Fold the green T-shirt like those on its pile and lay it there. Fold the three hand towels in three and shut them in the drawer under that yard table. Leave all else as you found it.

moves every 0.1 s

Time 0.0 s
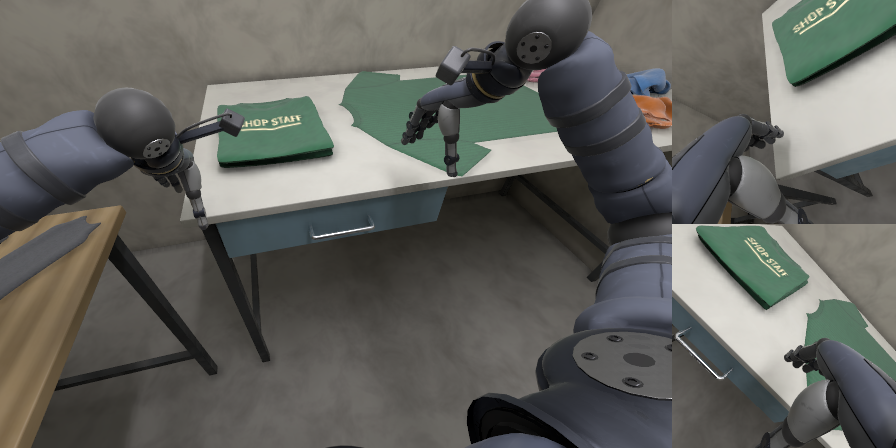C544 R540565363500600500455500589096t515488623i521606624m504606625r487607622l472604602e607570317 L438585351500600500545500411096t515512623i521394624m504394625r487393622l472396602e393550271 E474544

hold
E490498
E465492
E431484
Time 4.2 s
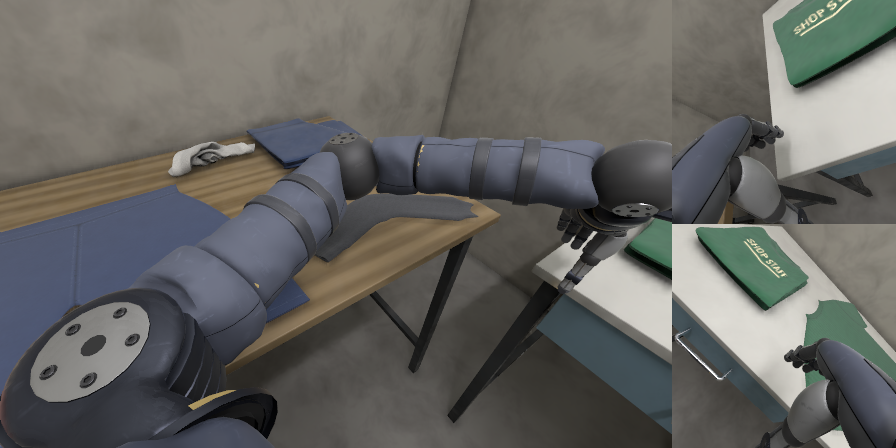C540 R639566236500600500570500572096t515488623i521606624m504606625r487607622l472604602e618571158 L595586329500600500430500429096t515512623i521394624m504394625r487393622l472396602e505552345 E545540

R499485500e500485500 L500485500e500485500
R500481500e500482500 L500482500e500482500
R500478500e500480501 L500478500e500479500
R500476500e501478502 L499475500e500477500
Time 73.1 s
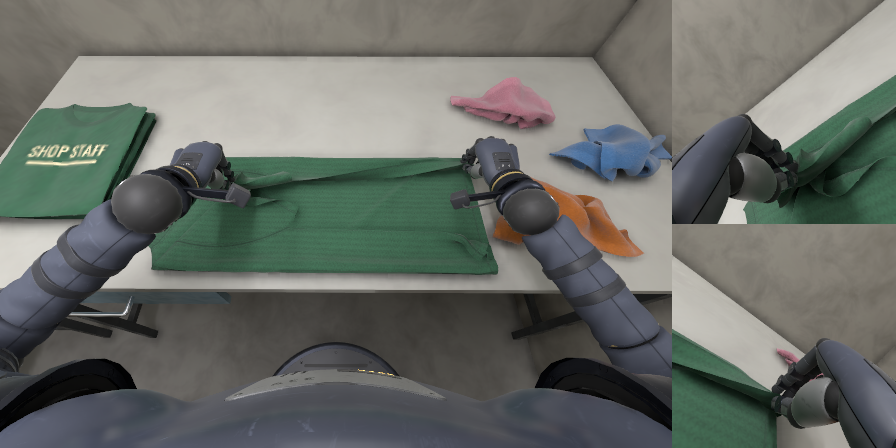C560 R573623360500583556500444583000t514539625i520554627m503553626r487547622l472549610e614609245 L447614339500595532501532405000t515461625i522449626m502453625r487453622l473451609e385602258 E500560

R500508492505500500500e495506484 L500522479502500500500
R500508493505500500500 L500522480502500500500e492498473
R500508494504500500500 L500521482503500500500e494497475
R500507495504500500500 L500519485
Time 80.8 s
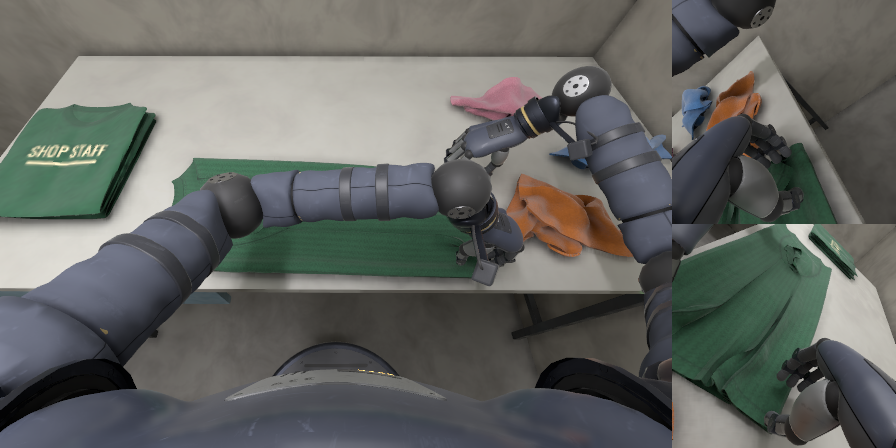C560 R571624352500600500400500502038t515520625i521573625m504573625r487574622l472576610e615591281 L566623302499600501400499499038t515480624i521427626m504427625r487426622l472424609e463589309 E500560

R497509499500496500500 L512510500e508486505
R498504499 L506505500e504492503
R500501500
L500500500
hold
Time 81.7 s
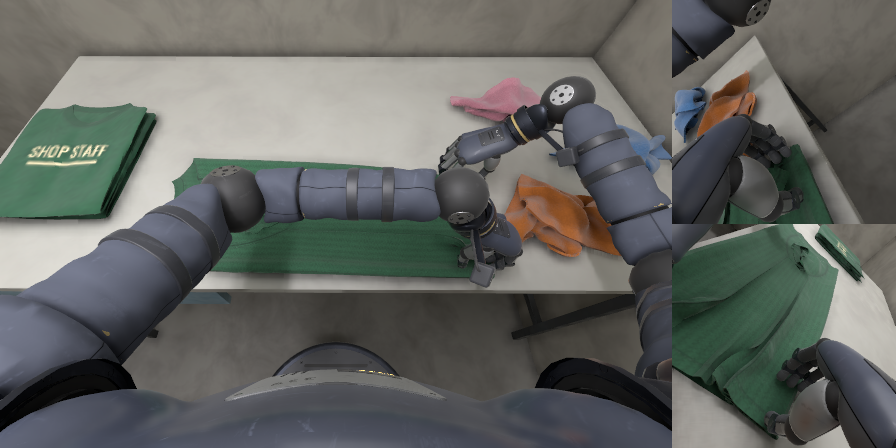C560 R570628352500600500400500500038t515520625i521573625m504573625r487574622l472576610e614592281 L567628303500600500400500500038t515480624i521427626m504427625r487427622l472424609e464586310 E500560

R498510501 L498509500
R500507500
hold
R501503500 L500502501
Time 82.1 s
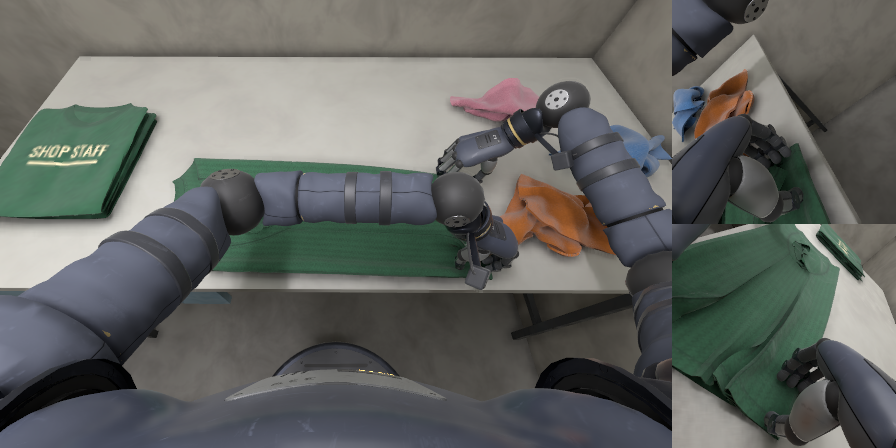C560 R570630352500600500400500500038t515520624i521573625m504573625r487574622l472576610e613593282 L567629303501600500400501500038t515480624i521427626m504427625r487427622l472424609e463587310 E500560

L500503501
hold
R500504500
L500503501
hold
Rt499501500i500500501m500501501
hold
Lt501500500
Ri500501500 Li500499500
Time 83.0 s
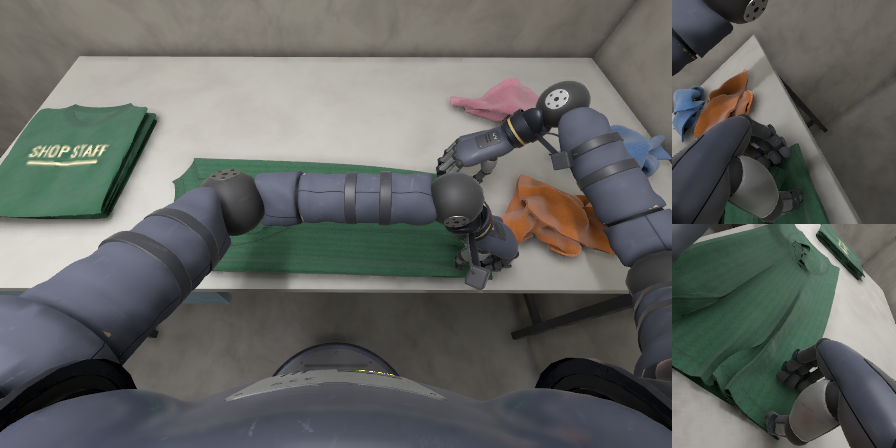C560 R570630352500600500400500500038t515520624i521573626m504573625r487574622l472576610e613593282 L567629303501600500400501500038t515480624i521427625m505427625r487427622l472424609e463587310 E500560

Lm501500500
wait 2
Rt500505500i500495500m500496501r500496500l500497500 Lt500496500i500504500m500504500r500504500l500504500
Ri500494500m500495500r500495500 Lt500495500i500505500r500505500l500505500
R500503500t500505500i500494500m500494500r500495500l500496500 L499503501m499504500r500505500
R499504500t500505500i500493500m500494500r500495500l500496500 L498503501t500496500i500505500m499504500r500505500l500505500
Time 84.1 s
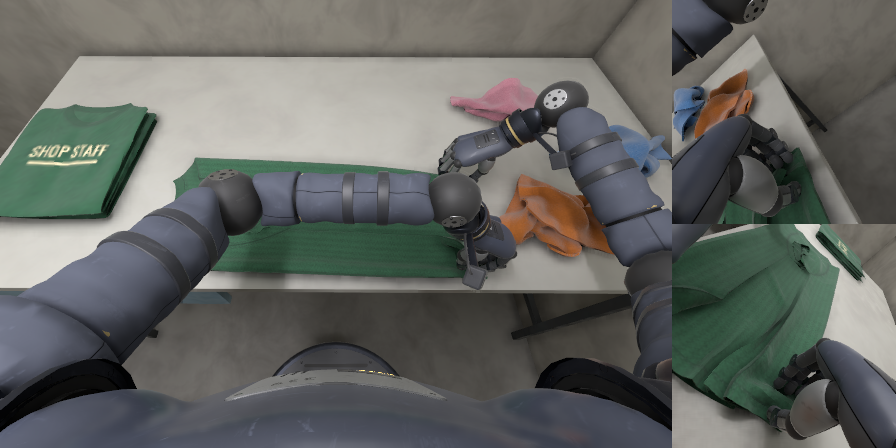C560 R569629352500600500400500500019t515527625i521561626m504562626r488563622l472567610e613593282 L566629303501600500400501500022t515473624i521436625m504435625r487437622l472434609e463587310 E500560

R499504500t500506500i500492499m500494500r500495500l500494500 L498504501t500495500i500505500m500504501r500505500l500506500
Rt500507499i500492499m500494499r500495500l500494500 L498503501t500495500i500506500m500504500r500505500l500506500
R499504500t501507499i500493499m500494499r500495500l500494500 L498503501t500494500i500506500m500505500r500505500l500506500
Rt501503499i500493499m500494499r500494500l501494500 L498504501t500494500i500506500m500505500r500506500l500506500
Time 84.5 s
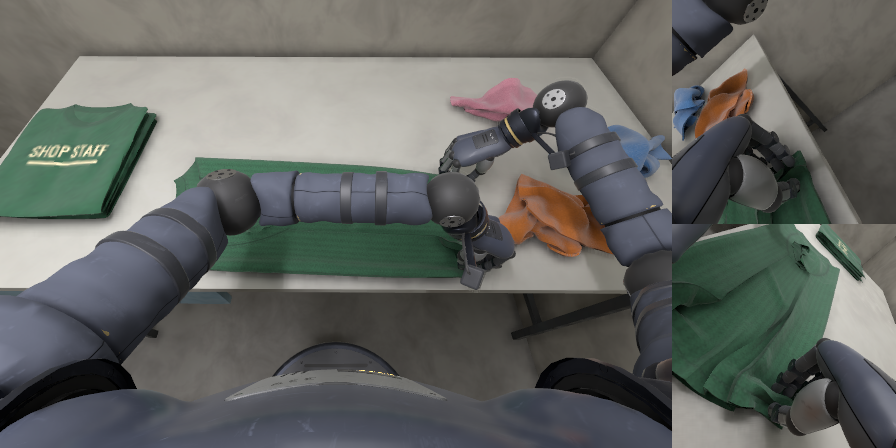C560 R568629352500600500400500500010t515531625i521554626m504557626r487557622l472559610e613594282 L566629303501600500400501500013t515469625i521442626m504440625r487443622l472442610e462588310 E500560

R499504500i500493498m500494499r500494500l501494500 L498504501t500493499i500507499m500505500r500506500l500506500
Rm500494499r500494500l500494499 Lt500494499i500508499m500506500r500506500l500506500
Rm500494499r500494500l500494499 L499503501t500497499i500508499m500506500r500506499l500505500
Rm500494499l500495500 Li500508498m500506499r500506499
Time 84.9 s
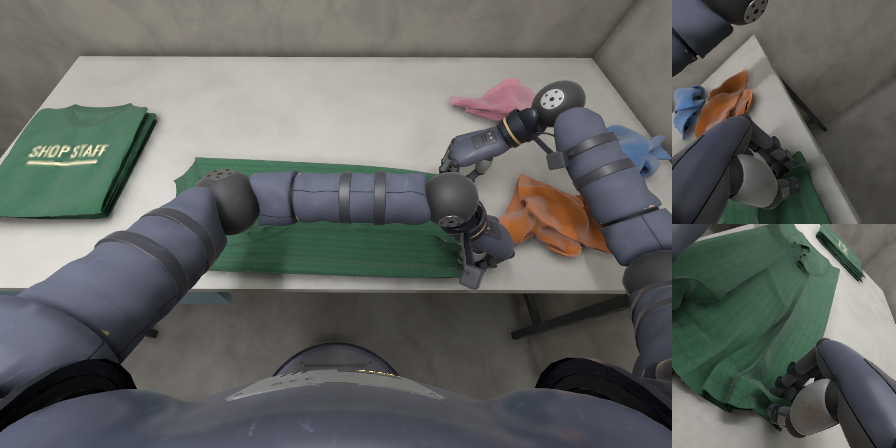C560 R568629352500600501400500500008t515529625i522550625m504553626r487550622l472552609e613594282 L565629303501600500400501500007t515468625i521446627m504444626r487449622l472449610e462587310 E500560

Rt500510498m501497499 Lm500507499
Rt501522494i498492497m501495497 Li500503499m500507499
Rt503532488i498486494m501493496 L499504501m500506500
Rt503533485i498483492m501492495 Lt501482495i499508497m501503498
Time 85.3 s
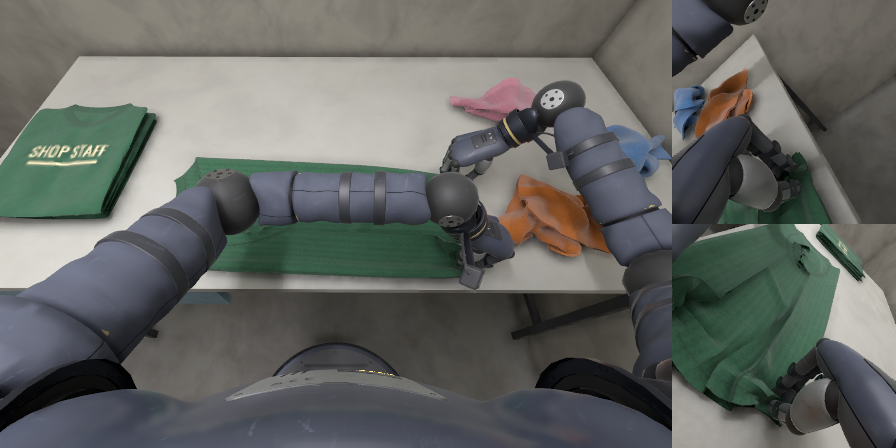C560 R568629352500600500400500500002t515534624i520550625m504551625r487548622l472549610e613594282 L565629303501600500400501500005t515471626i521451625m503450626r487453622l472451610e462587310 E500560

Ri499482492m501491496 Lt502470490i498514494m501506496
Lt504461484i497519491m501508494
Rt503531486
Rt503533485i497482491m499490495
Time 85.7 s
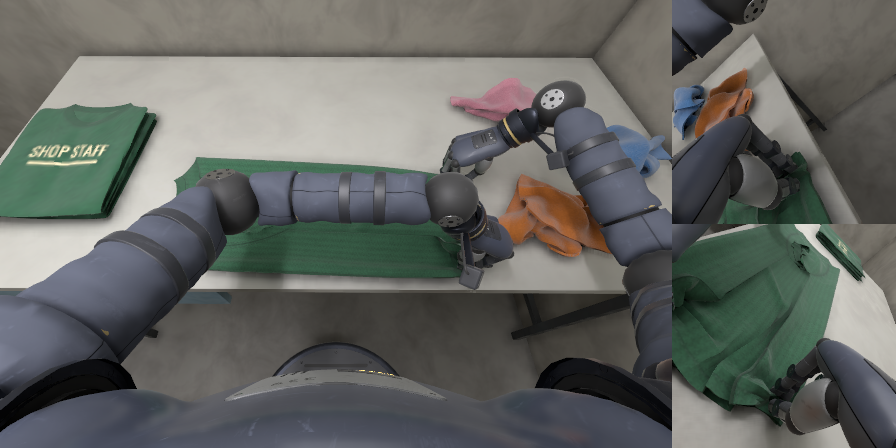C560 R568629352500600500400500500001t516534624i522549625m506551626r487548622l472549610e613594282 L565629303501600500400501500002t515468625i521451625m504450625r487453622l472451610e462587310 E500560

R501504500m499489495
Lm501509496
Ri497481491
hold
hold
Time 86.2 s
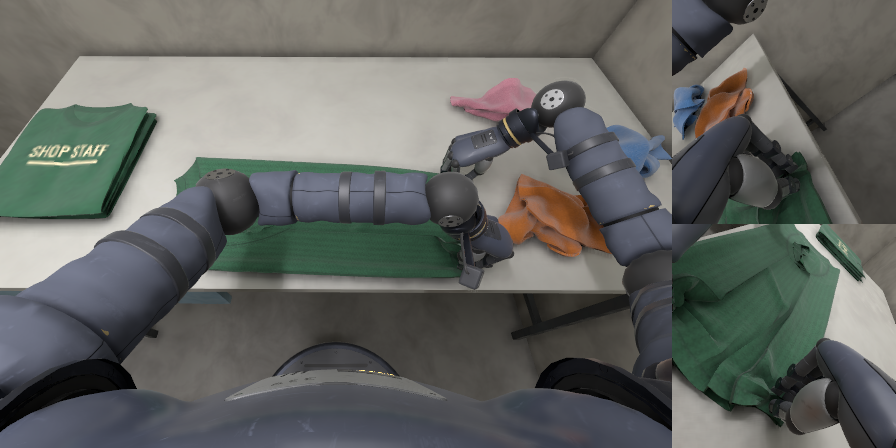C560 R568629352500600500400500500000t516534624i521549625m502550626r487547622l472549610e613594282 L565629303500600500400500500002t515468626i522451625m503450625r487453622l472451610e462587310 E500560

R501502504 L500502501
R500500508 L500500500t504463483
R499496513499501500500 L499496500
R497493515 L498492500
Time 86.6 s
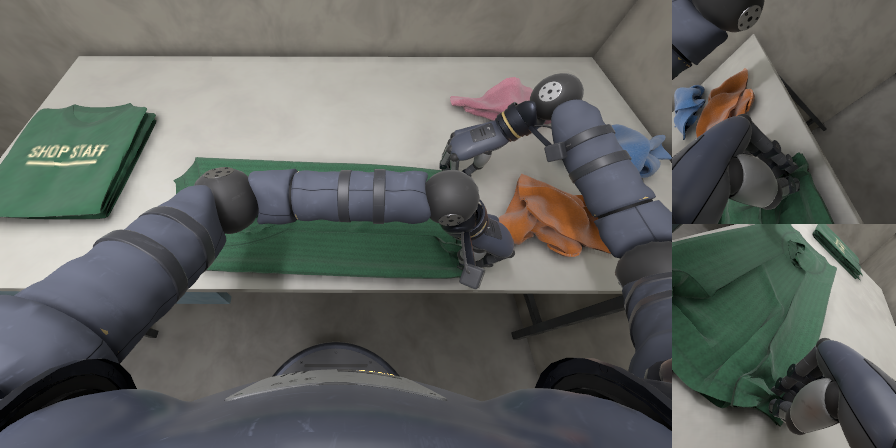C560 R567628356500600499400500500000t515534624i521549625m502550626r487547622l472549610e611593284 L565628303500600500400500500002t515468625i522451625m503450626r487453622l472451610e461587310 E500560

R494487515500500499500 L496488500500499500500e496488507
R492483513 L493484500m502510495e493480511
R490482509500500498500 L490482500500500498500e489484510
R488482506500500497500 L488481500500500497500e485491507
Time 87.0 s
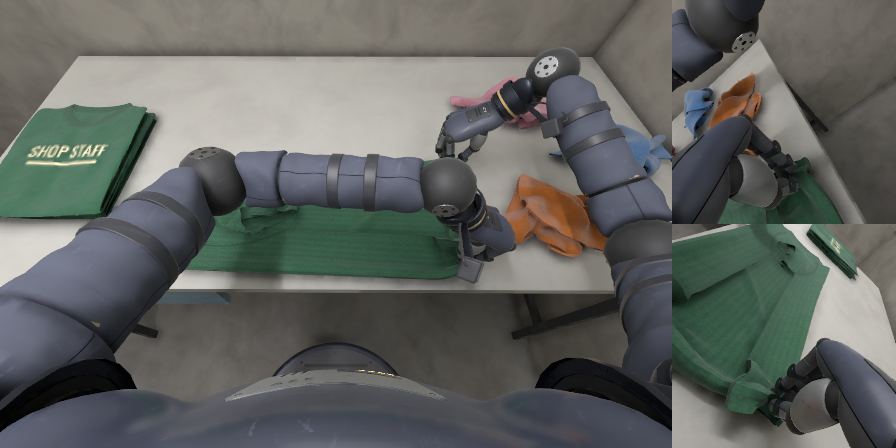C560 R563621361502600499400502500000t515534624i521549625m502550626r487547622l472549610e607590291 L561621303502600500400502500002t515468625i522451625m506449626r487453622l472451610e458581314 E500560

R486481504500500496500 L487481501500500496500e483488507
R485481503500500496500 L486482500500500497500e481482509
R485484501500500497500 L485484500500500497500e482486507
R487486500500500498500 L487486501
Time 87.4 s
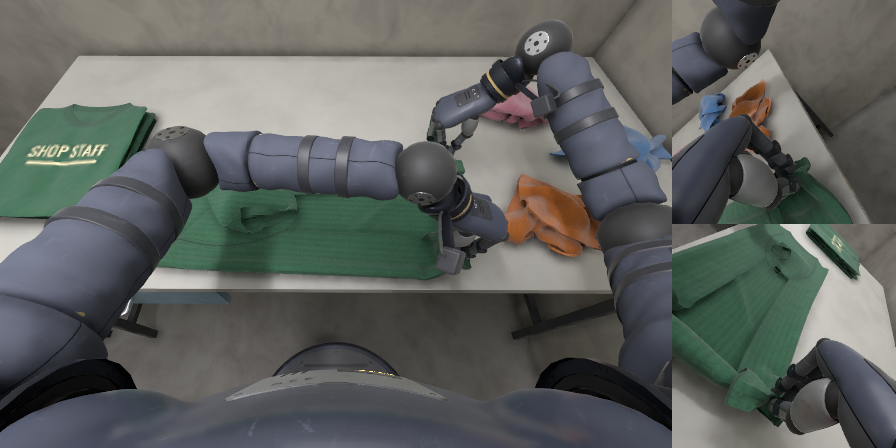C560 R557613362508600499400508500000t515534624i521549625m502550626r487547622l472549610e604587296 L555613303507600500400507499002t515468625i522451625m506449626r487453622l472451610e450575317 E500560

R491489501 L490489501499500498500
R494493500500500499500 L493493500
R496496500 L496497500
hold
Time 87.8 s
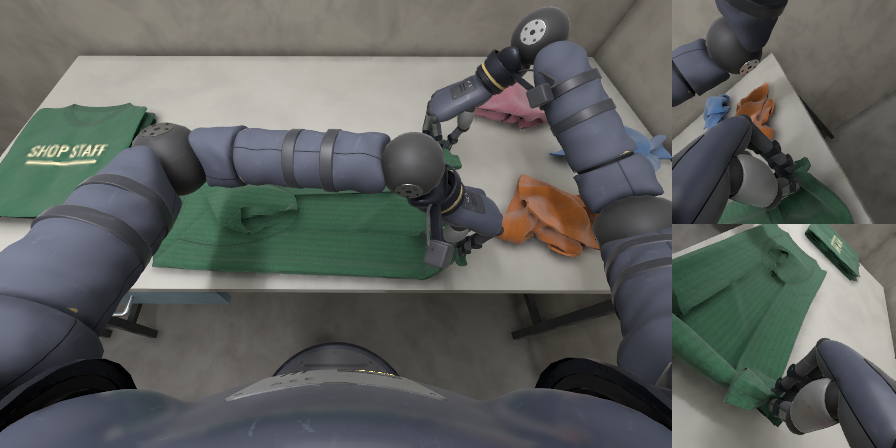C560 R555610362509600499400509500000t515534624i521549625m502550626r487547622l472549610e603586298 L553610303508600500400508499002t515468625i522451625m506449626r487453622l472451610e446574317 E500560

hold
L501500500
hold
hold
hold
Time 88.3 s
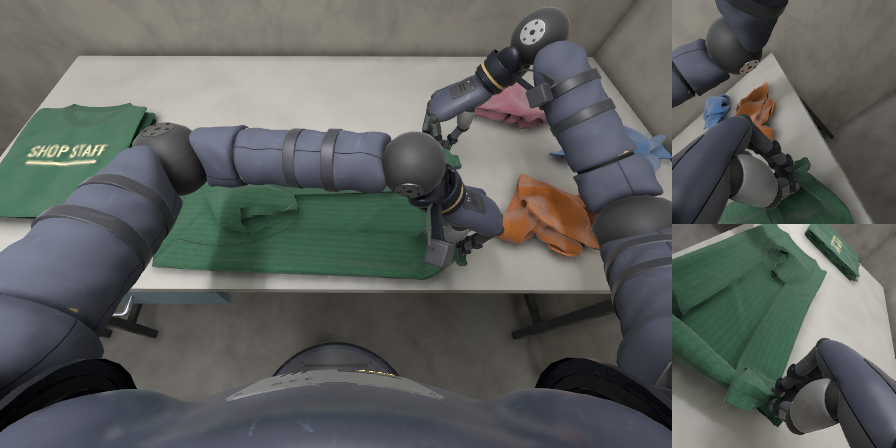C560 R555610362509600499400509500000t515534624i521549625m502550626r487547622l472549610e603586298 L553610303508600500400508499002t515468625i522451625m506449626r487453622l472451610e446574317 E500560

R497496500 L496496499
R492491500 L492491500
R486486500 L487486500500500499500
R483482500 L483482500
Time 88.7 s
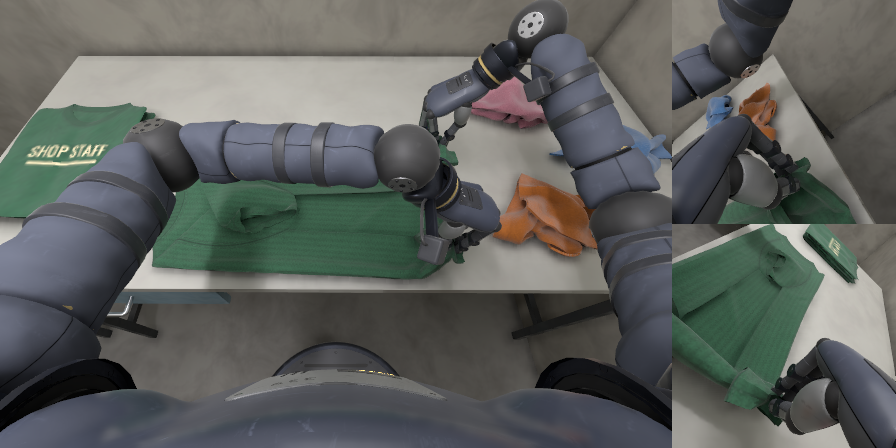C560 R551607362509600499400509500000t516534624i521549625m502550626r487547622l472549610e601585300 L549607303509600500400509499002t515468625i522451625m506449626r487453622l472451610e443572318 E500560

R479479501 L480479500500500499500
R477478501 L478478500500500499500
R476477500 L477478501500500499500
R476477500501500500500 L476478501500501499500
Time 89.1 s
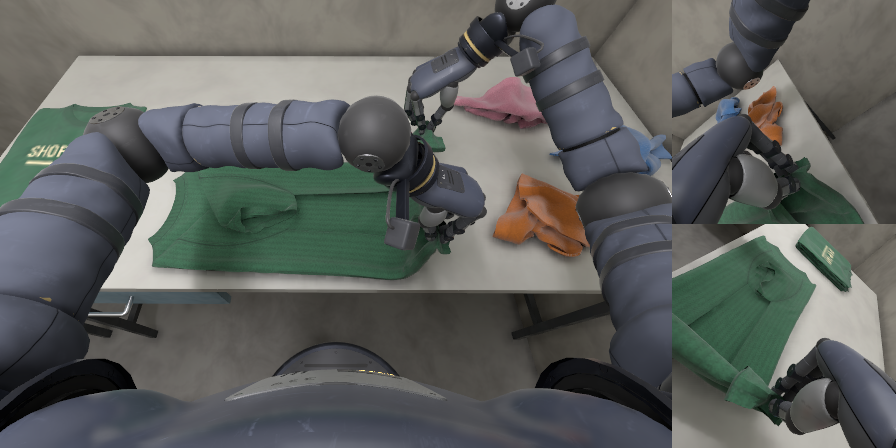C560 R542597362509600499400509500000t516534624i521549625m502550626r487547622l472549610e596581305 L540597303511599500401511499002t515468625i522451625m506449626r487453622l472451610e434568318 E500560

R475479501 L476478500500501499500
R475480501 L475479500500500499500
R474480500 L474481501500500499500
R473481500 L474481501500500499500
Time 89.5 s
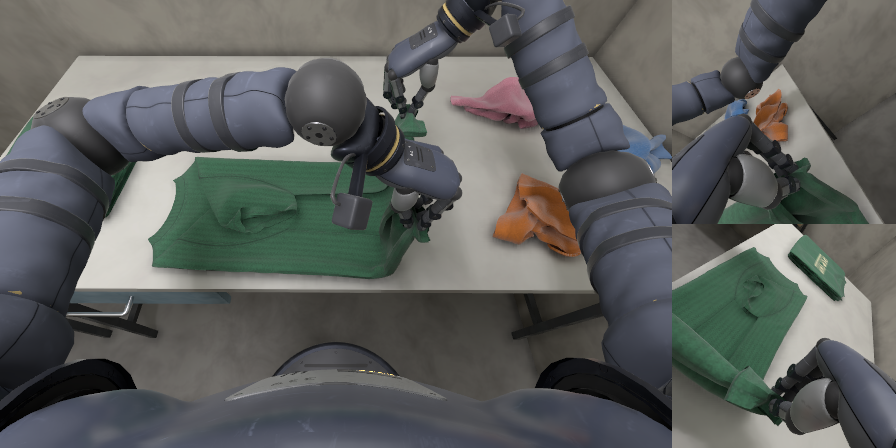C560 R531588362509600500400509500000t516534624i521549625m502550626r487547622l472549610e589577311 L529588303513599500401513500002t515468625i522451625m506449626r487453622l472451610e423564317 E500560

R473482501 L474481500500500499500e474489494
R473482501 L474482500500500499500e473489492
R472483501 L473484501500500499500
R471484501 L473484501
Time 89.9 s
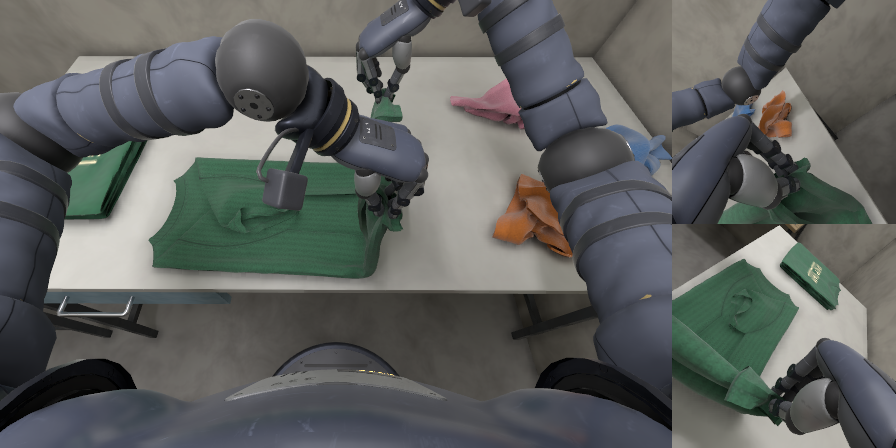C560 R518580363509600500400509500000t516534624i521549625m502550626r487547622l472549610e580572316 L517580304515599501401515500002t515468625i522451625m506449626r487453622l472451610e411560313 E500560

R471484500 L472485500500501499500
R471485500 L472485501
R471486501e484481508 L471486501499500499500
R471486501e489473508 L472487500
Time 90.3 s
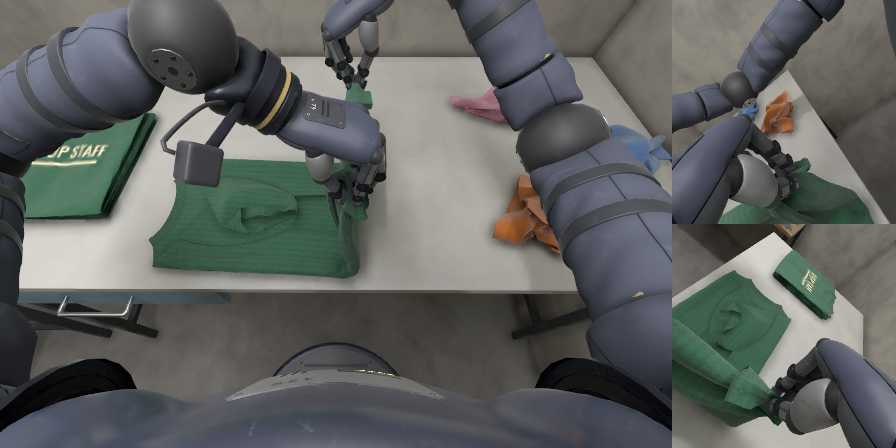C560 R505574363509600500400509500000t516534624i521549625m502550626r487547622l472549610e571565319 L505573304516599500401516500002t515468625i522451625m506449626r487453622l472451610e399558307 E500560

R473488500e490476506 L474489500
R476490500e489481504 L476490501500500500500
R481493501e490485503 L481492501
R486495501e495488501 L487495500
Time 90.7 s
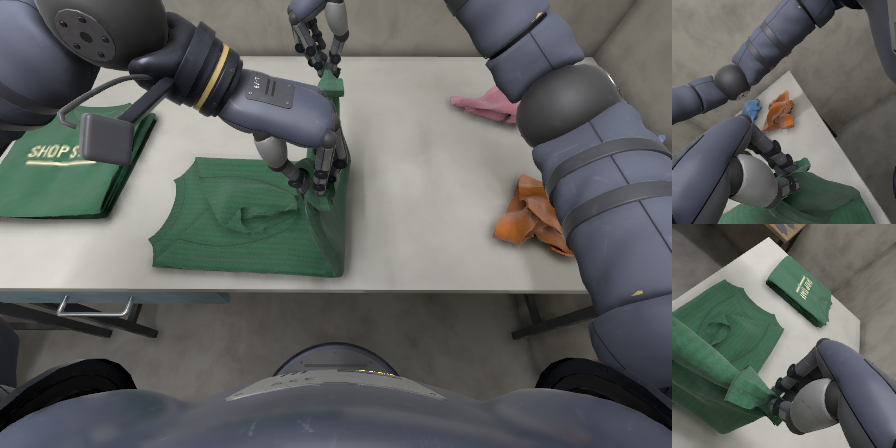C560 R494569363509600500400509500000t516534624i521549625m502550626r487547622l472549610e566556321 L494569304517599501401517500002t515468625i522451625m506449626r487453622l472451610e390557300 E500560

R494497500 L494498500
hold
hold
R500501500
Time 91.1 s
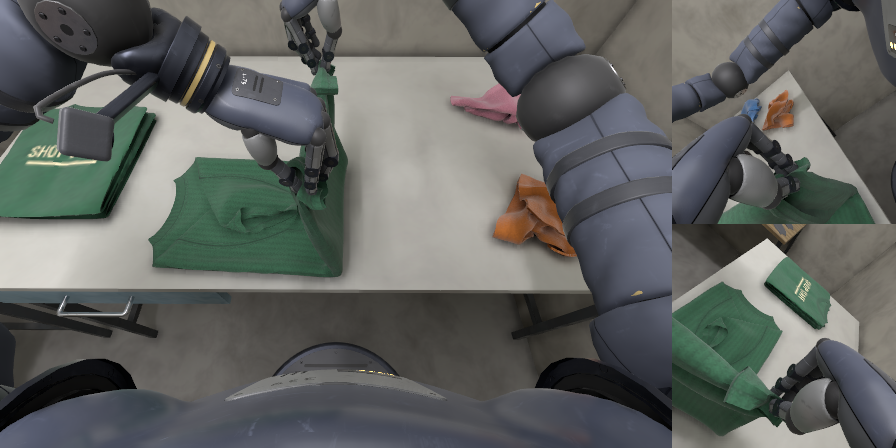C560 R493568363509600500400509500000t516534624i521549625m502550626r487547622l472549610e566554322 L493568304517599500401517500002t515468625i522451625m506449626r487453622l472451610e389557299 E500560

L500500500500500499500
hold
hold
hold
hold
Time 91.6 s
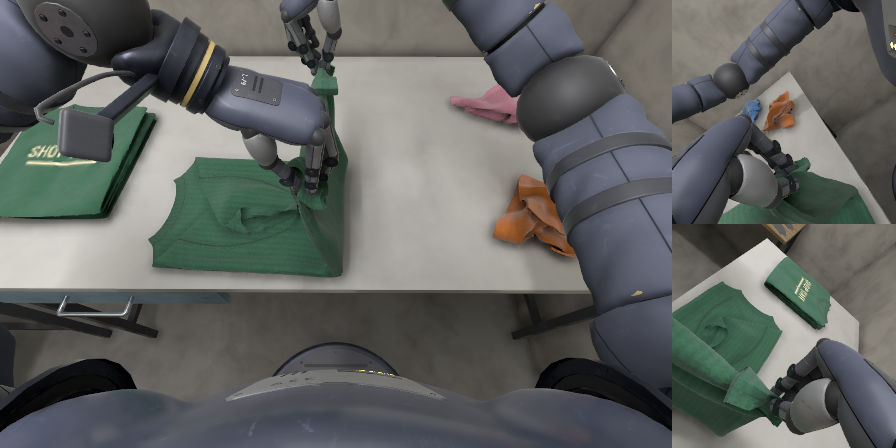C560 R493568363509600500400509500000t516534624i521549625m502550626r487547622l472549610e566554322 L493568304518598500402518500002t515467625i522451625m506449626r487453622l472451610e388557299 E500560

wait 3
R501499500
R502499500 L501500500 B500500501
R502500500 B500500503
R502500500500501500500 L501500500500501500500 B500500505
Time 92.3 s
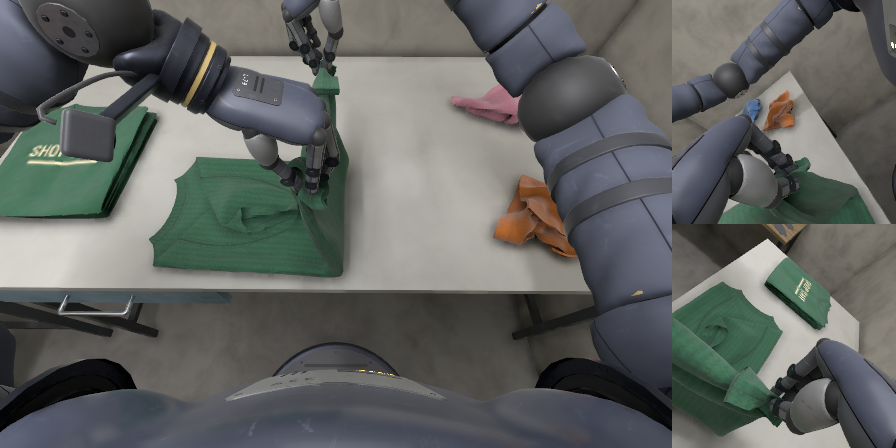C560 R493568363509600500400509500000t516534624i521549625m502550626r487547622l472549610e566554321 L493568304518598500402518500002t515467625i522451625m506449626r487453622l472451610e389557299 E500560

R502500500 L502500500 B500500507
R504500500 L502500500 B500500509
R506500500500501500500 L503499500500501500500 B500500510
R508499500500502500500 L505499500500502500500 B500500511
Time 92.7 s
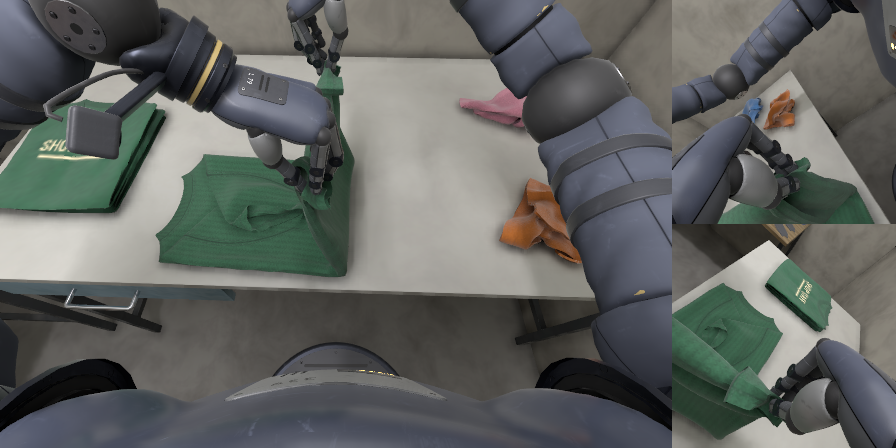C560 R495568363509600500400509502000t516534624i521549625m502550626r487547622l472549610e568555321 L494568304518598500402518502002t515467625i522451625m506449626r487453622l472451610e390557300 E500560

R510500501500502500500 L506500501500502500500 B500500512
R511500501500502500500 L506500501500502500500 B500500513
R512500500500503500500 L507500500500502500500 B500500514
R513500500500503500500 L508500500500503500500 B500500516
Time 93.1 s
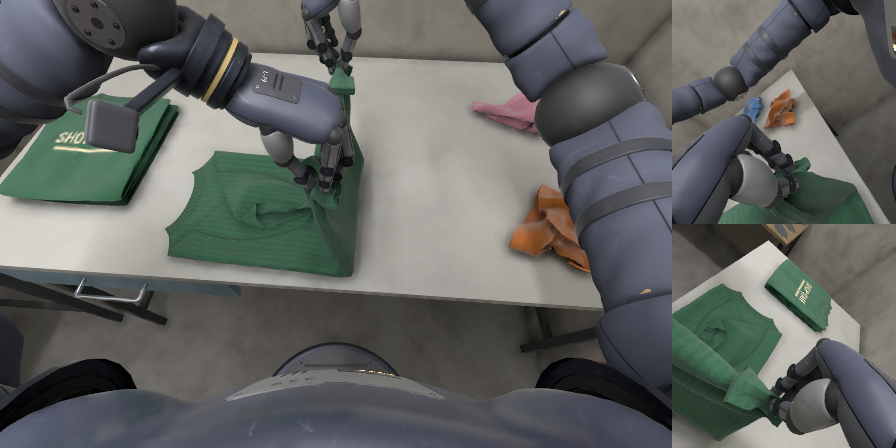C560 R501568364509600500401509506000t516534624i521549625m502550626r487547622l472549610e572556320 L497568305518598499402518505002t515467625i522451625m506449626r487453622l472451610e393558303 E500560

R514500500500503499500 L508500500500503500500 B500500517
R515500500500503499500 L508500500500503500500 B500500518
R516500499500503500500 L510500500500503500500 B500500519
R518500499500503500500 L511500500500504500500 B500500520
